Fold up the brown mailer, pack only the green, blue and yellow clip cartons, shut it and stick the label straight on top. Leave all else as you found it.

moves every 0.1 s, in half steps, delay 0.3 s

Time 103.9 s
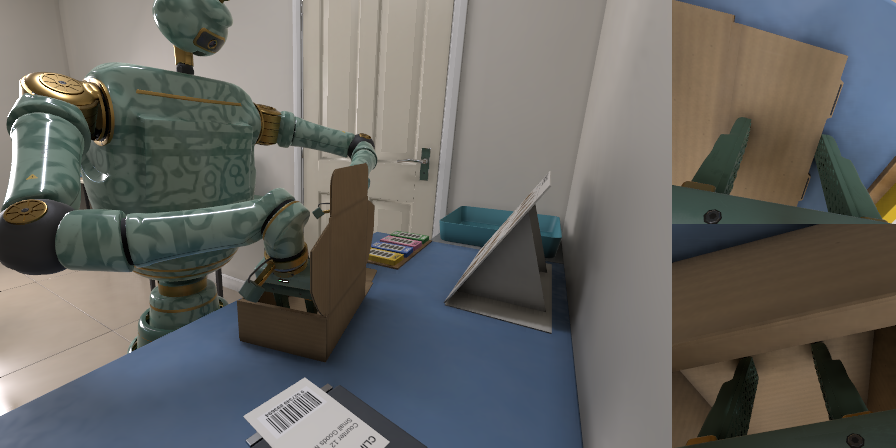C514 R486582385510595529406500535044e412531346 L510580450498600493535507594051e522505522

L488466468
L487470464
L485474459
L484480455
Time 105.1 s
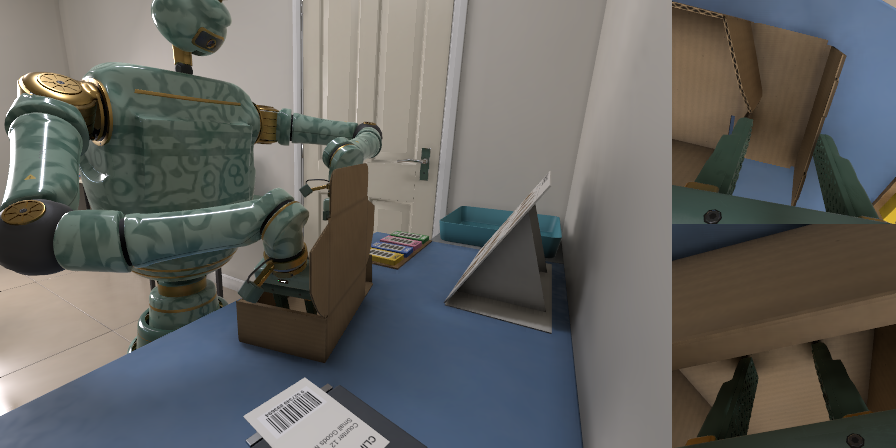C514 R486582385511595529406500535044e412531346 L504564433498600493535507594050e526497505

L523566560
L514578531
L499548496
L487506466
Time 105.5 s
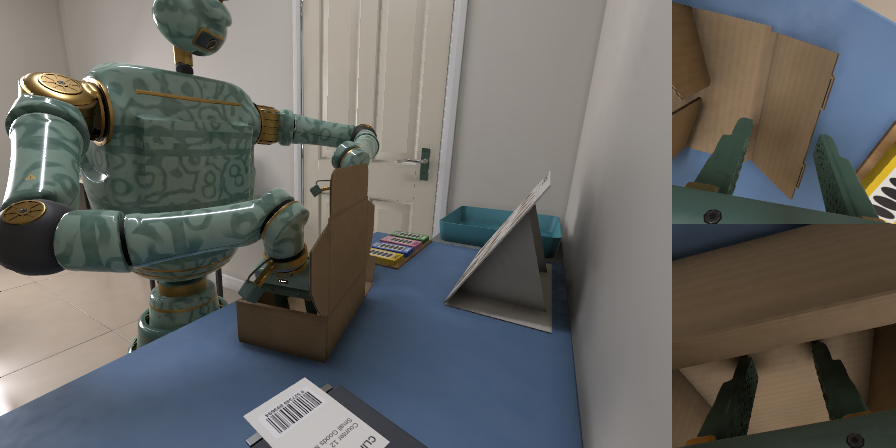C514 R486582385511595529406500535044e412531346 L510568448497600491535509593050e524498521

L482486449
L485486450502500499490
L490494468510500497500
L496502487515500495500
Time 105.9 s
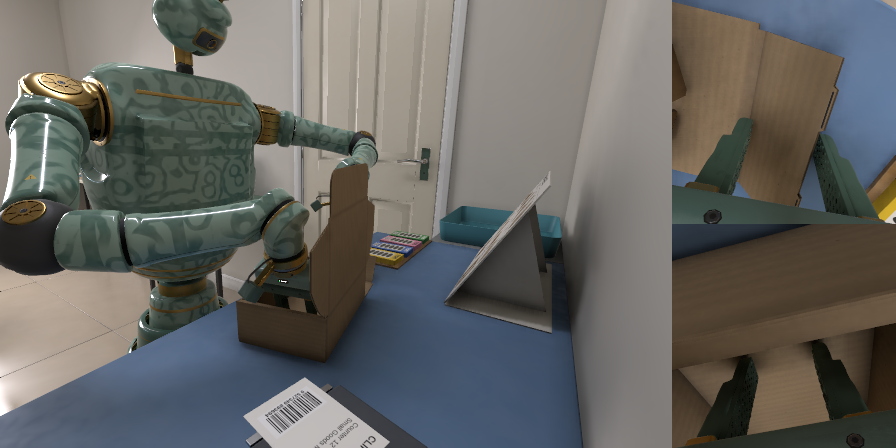C514 R486582385511595529406500535044e412531346 L509575446497600492535509593050e523503521

L501504497511500496500
hold
hold
L502500499500500500460
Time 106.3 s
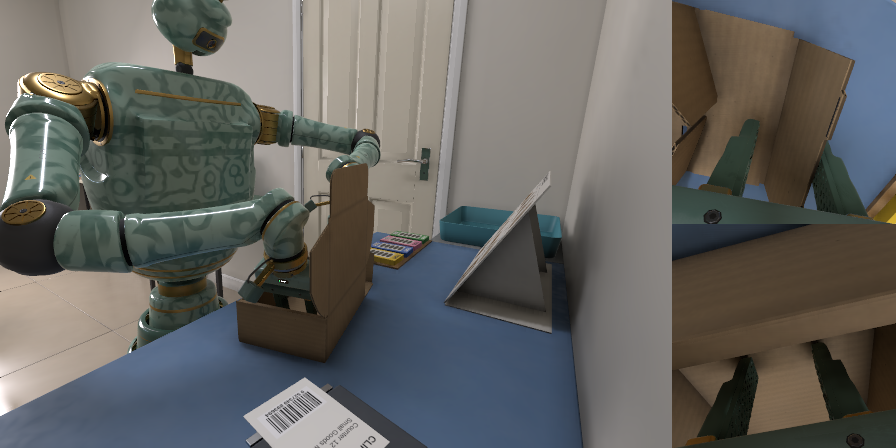C514 R486582385511595529406500535044e412531346 L507574440500600499535501594040e525502510

hold
hold
hold
L501498502
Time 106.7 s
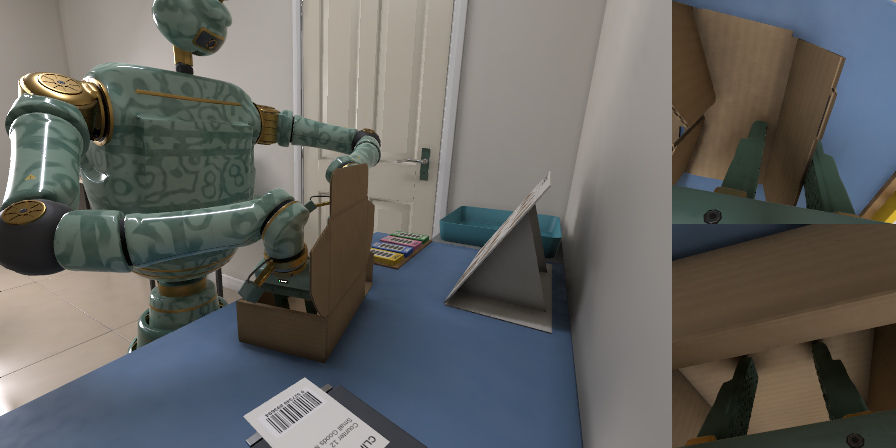C514 R486582385511595529406500535044e412531346 L507574440500600500535500594013e525502509

L499478498
L498458492
L495448483
L490448476
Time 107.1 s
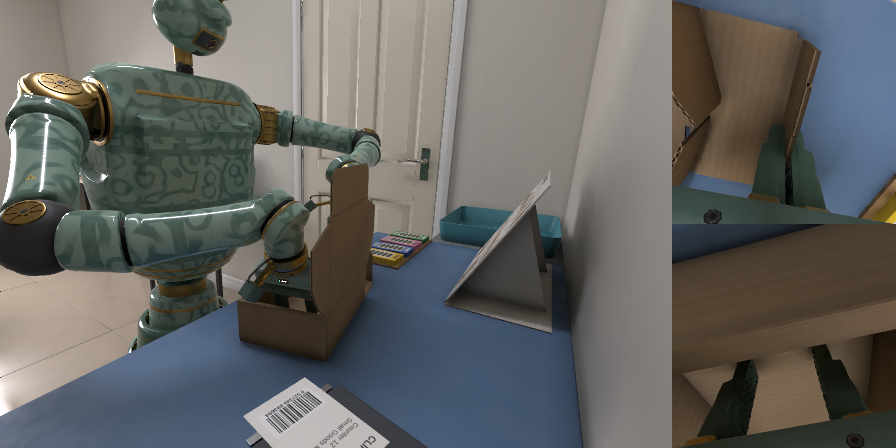C514 R486582385511595529406500535044e412531346 L507574440499600499535501594002e525502509

L487452466
L484454455
L478460442
L474466429
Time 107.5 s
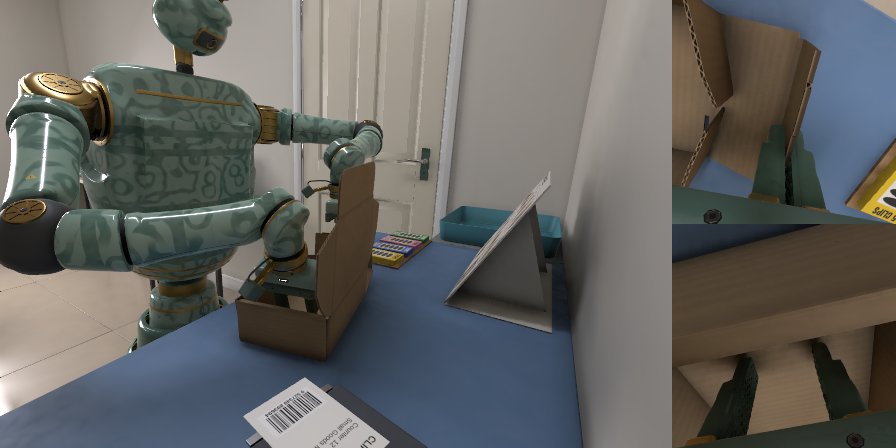C514 R486581385511595529406500535044e412530346 L506564438501600502535498594002e526496505

L470476421
L470484421
L475490439
L491498469
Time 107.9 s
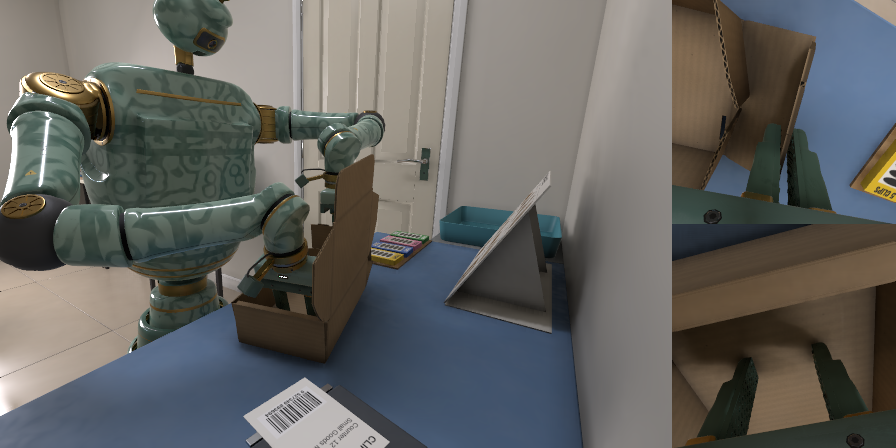C514 R486580384510596527406500535044e412529346 L504557431503600507535492594010e526490495

L498502494
hold
hold
hold
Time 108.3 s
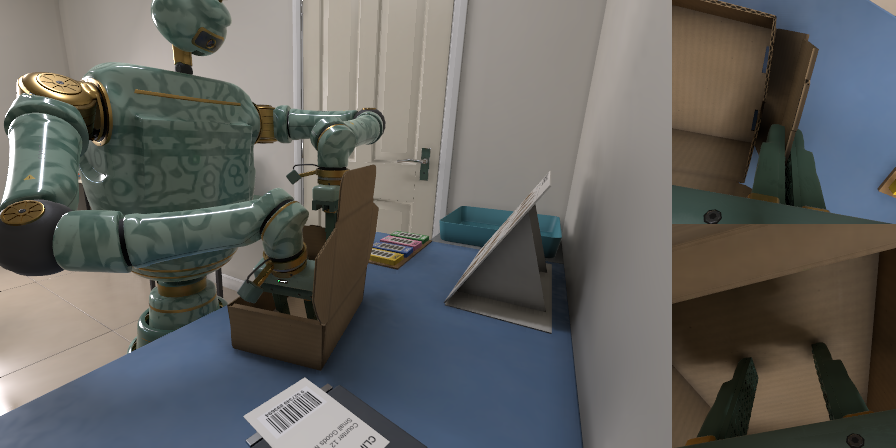C514 R486582385510595529406500535044e412531346 L500555422500600502534498594002e525489487

L494504481
L488504468498500501520
L490506474
L499506490
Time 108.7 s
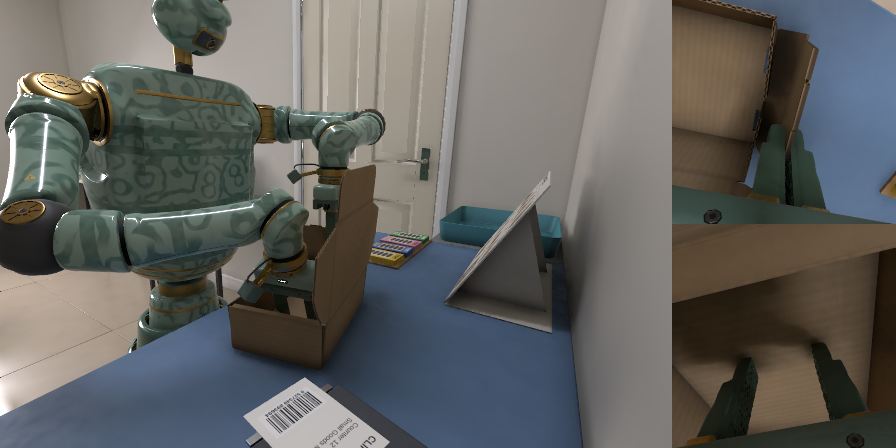C514 R486582385510595529406500535044e412531346 L500555421500600501534499594002e525489489

hold
L505498503496500499500
L517486520484500497500
L531472541472498492500
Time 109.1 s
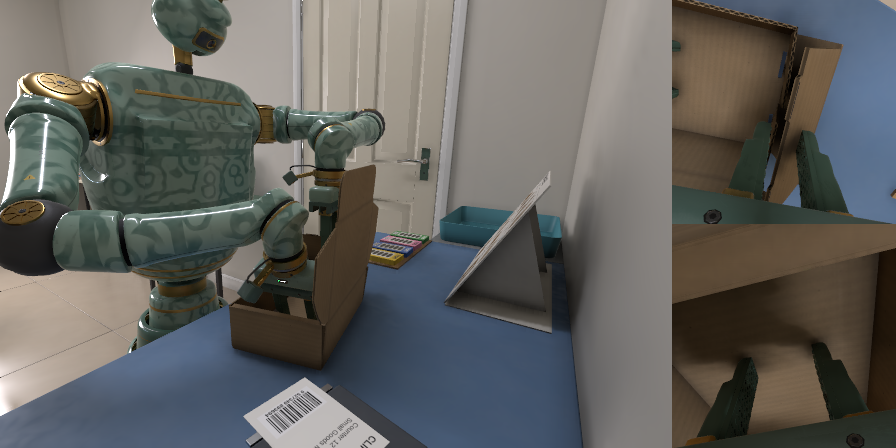C514 R486582385510595529406500535044e412531346 L498555418500600500534500594022e524490484

R499514503 L540468555465498490500
R498514501 L540474561465498490500
R498512501 L539488572471496486500
L541500584478494482500
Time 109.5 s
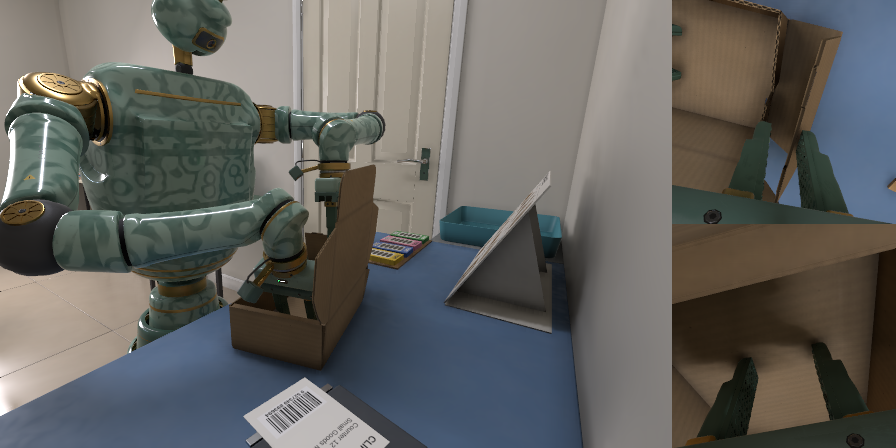C514 R486582385510595529406500535044e412531346 L502551423504599486534512593022e526490495

L537520587481494481500
L532540582484492482500
L521568554488494489500
L509584522491498497500
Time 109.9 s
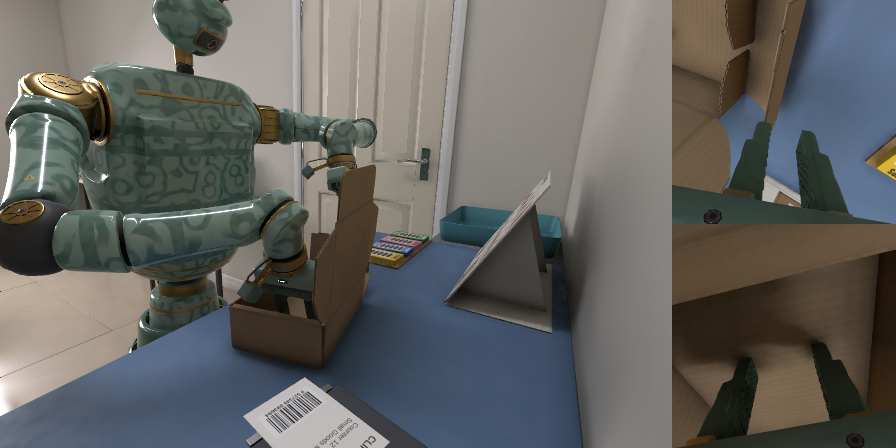C514 R486582385511595529406500535044e412531346 L511549439515593467533527590022e524493523

L498560492483500505500
L492520475472500511506
L486496460464500513500
L482494449462500514517
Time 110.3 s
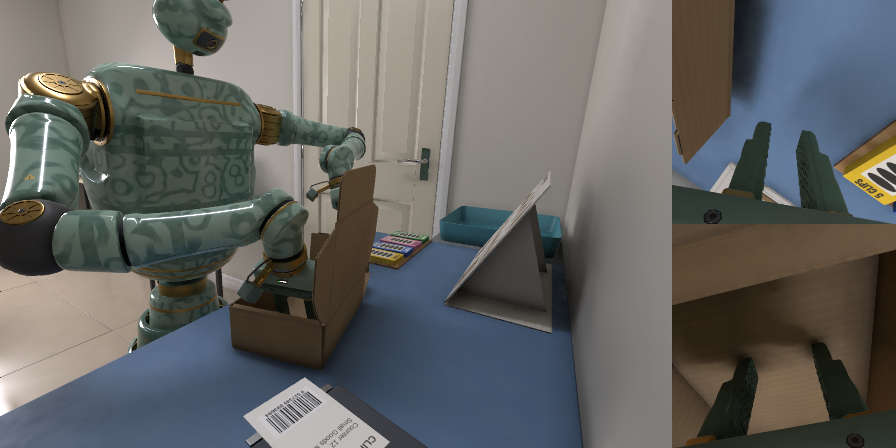C514 R486582385511595529406500535044e412531346 L514563448521589459532534588022e516500540

L477494434466500513500
L473492420470500511531
L469494413478498505500
L470500415489496497507
